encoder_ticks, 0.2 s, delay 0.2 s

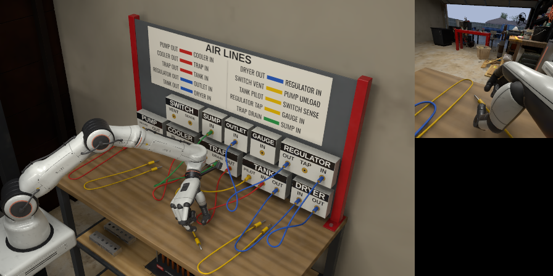R joints 29 51 71 -85 115 131, 478 -479 56, -16 -52 -84, -98 -3 21, 22, tips 24 36 154, 24 97 157, 8 62 105, -14 57 94, -30 55 85. Torso joints 439. Base. Camera -499 -1284 1251, 67 52 -53, 62 -78 0
2375,2627,2856,1081,3357,3543,22,24,36,154,24,97,157,8,62,105,-14,57,94,-30,55,85,439,0,0,2048

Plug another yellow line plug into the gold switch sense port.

2385,2656,2802,1087,3405,3556,22,24,36,154,24,97,157,8,62,106,-14,57,94,-30,55,85,438,0,0,2048
